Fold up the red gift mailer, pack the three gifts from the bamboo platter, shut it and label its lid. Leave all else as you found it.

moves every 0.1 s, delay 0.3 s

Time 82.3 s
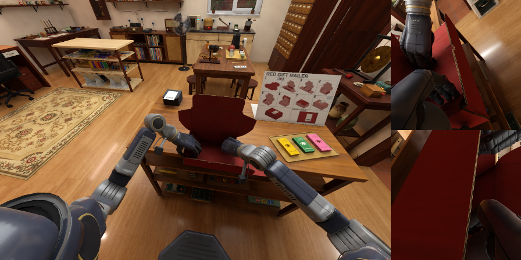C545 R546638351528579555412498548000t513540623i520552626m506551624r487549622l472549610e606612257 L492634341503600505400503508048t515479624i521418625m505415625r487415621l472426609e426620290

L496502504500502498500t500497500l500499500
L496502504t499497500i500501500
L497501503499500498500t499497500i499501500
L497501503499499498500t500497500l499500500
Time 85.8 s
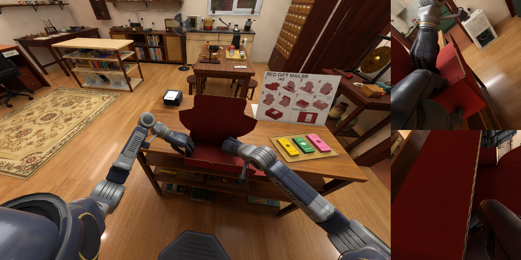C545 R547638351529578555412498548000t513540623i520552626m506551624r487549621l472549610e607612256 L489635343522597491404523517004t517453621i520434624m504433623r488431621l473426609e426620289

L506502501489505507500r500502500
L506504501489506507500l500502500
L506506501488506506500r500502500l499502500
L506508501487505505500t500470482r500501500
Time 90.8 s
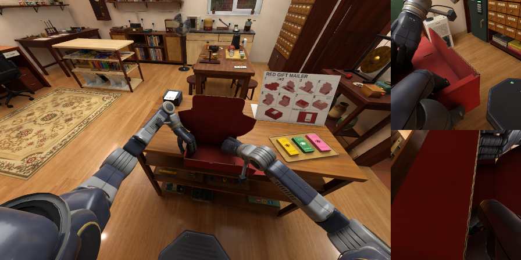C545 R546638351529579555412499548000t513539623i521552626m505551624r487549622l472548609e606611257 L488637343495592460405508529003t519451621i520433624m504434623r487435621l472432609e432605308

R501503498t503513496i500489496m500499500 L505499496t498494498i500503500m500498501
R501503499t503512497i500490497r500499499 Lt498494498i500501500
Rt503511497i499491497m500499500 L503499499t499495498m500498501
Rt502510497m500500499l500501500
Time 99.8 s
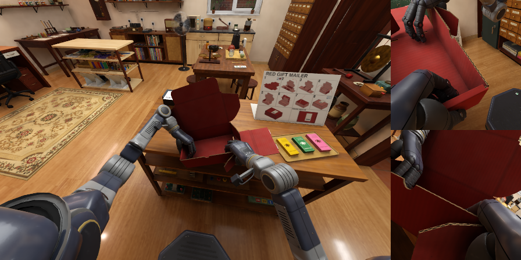C545 R539624332488592536469462587044t498513621i521570624m504574624r487577621l473577609e580632235 L488637340499587450403510520004t519455624i521436624m504435623r488436620l473435609e431608307

R508505497500501506500t515505502i500503500m500502500 L500504496510499499500e489508489
R513507496500502507500t511511501i500499500m500500501 L500500497513499498500r500503499
R513508496500501509500t507517500i500496500m500498500 L499498498513498497500
R512512496500500511500t504521498i500492499m500496499e516489477 L499498499509499498500m501508497r501505499
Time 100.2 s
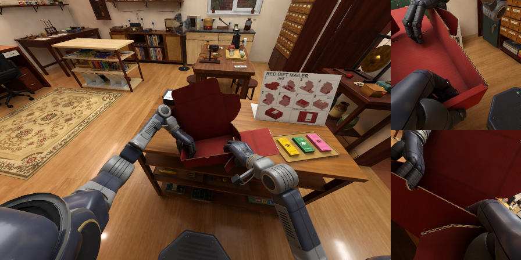C545 R540625332485592536469461587056t506507623i521577625m504578625r488577621l473577609e580632230 L489637339501589455403511520004t519454623i521435624m504435623r487435621l473435609e429609304

R510517495500501512500t503511499i500496499m500498499e527483476 L500499499t502465477i499522492r501504499
R510519494500501511500t502508500i500496500m500495500r500493500l500494500e530480478 L500500498501500501500
R509519495499500511500t501503500r500491500e530478483 L500500498
R508519495499500511500t501501500i500500501m500497500e531476488
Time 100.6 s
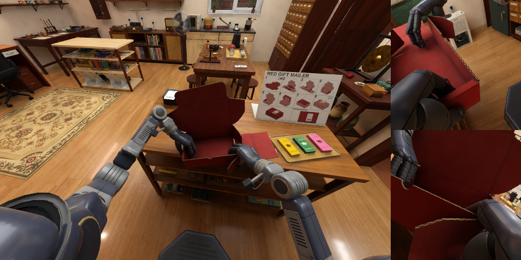C545 R545629330472589537475456587038t514521623i521571624m504576625r488576621l473577609e587627220 L489636339505595468403511520003t519452623i521433625m504434624r488436621l473435609e427612300

R508516495499501510500m500498500r500499500l500497500e533473492
R512500491499501506500t501500500r500498499e533470494 Lt501467478i499524491m500509496r500504499
R515481488t501500500r499498499e533466495 Lt501469480i499526491
R515473492500498495500m500499500r498498499e531467503
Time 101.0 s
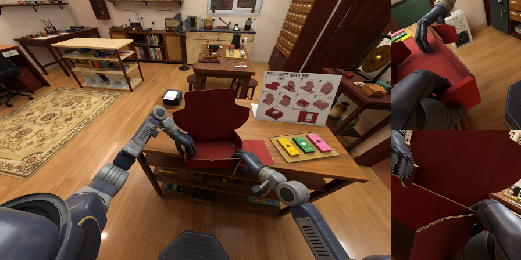C545 R547637328457583536483453587036t514520624i521570625m504572625r488573622l473571609e600617214 L489636339504595468403511520002t520450622i521432625m504434624r488436621l473435609e427612300

R515473498499495490500t501500500i500501500r498498499e527471512
R514475501499493486500t501501500i501500500m500498500r497498499l499498500e523474517
R503476499500490486500t500495500i500509500m500508500r499506500l500510500e521475520 L499500500
R501475498503491488500m500508500r500506500e516477516
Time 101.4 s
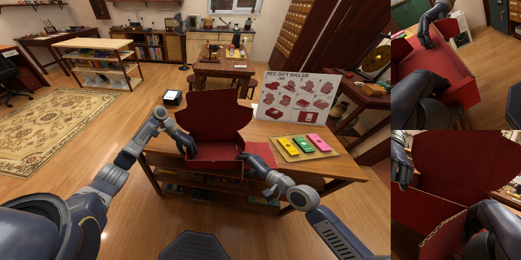C545 R552630325457584534479454586037t514519624i521570625m504572625r489575622l473569609e614602215 L489636339504595468403511520003t519450622i521432625m504433624r488435621l473435609e427612300

R499483498503494494500l500510500
R499494499502498498500i500502500l500505500
hold
hold
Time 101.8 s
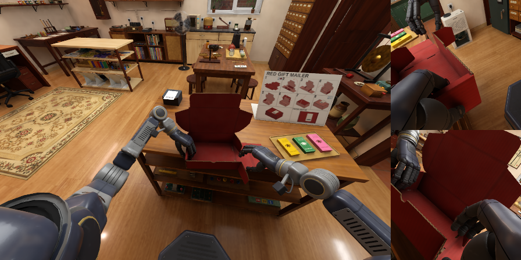C545 R554620324468590530460459582048t515515624i521578625m504578625r488579622l473578609e621593221 L489636339504595468403510520002t520450622i521431625m504434624r488437621l473435609e427612300

R499493498501498498500 L499499498
R499486496503496496500
R497478491507495495500 L499499498t500470481i499526490m501510496r500504499
R496473488510495495500
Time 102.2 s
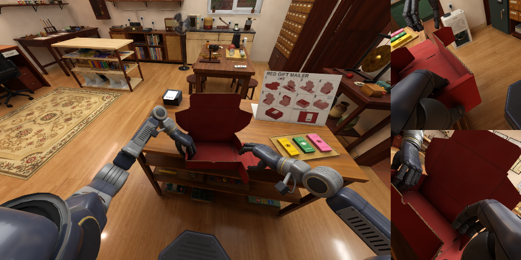C545 R554620324469590531459458581050t514514624i521579625m504579625r488580622l473582609e621593221 L489636339504595468403510520002t520450622i521432625m504434624r488437621l473435609e427612300

R497481490507496496500
R498493496 Lr500502499
hold
hold
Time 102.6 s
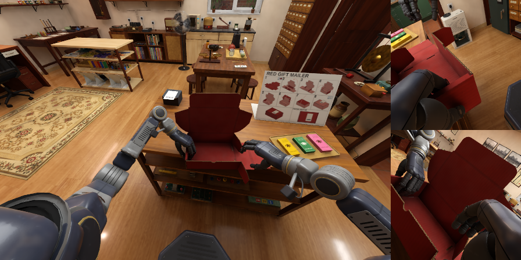C545 R553610321473588538450453573050t514514624i521579625m504579625r488580622l473582609e622589218 L489636339504595468403510520002t520450622i520432625m504434624r487437621l473435609e426612299

Lr501503499
hold
R500499498 L499499498
R499498498 L498498497
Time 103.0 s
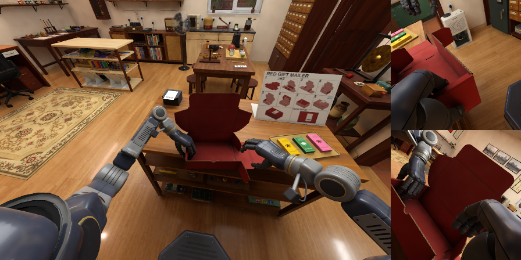C545 R553609321473588538449453572050t514514624i521579625m504579625r488580622l473582609e622589218 L488636339504595468403510520002t520450622i520432625m504434624r487437621l473435609e426612299

Lt499471482r500504499
hold
Lr500502500
hold
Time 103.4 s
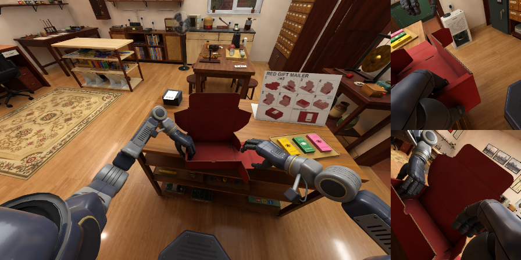C545 R553609321473588538449453572050t514514624i521579625m504579625r488580622l473582609e622589218 L488636338504595469403510520002t520450622i519432625m504434624r488437621l473435609e426612299

R499500498 Lm500510495r501500500
R495500496501497501500 L500499501500502500500i501527489r500499500
R491500494502494502500 L500499503500504500500
R489501494502492502500e499503501 L500499504501505500500t499472483i500526490m501509496r500502499
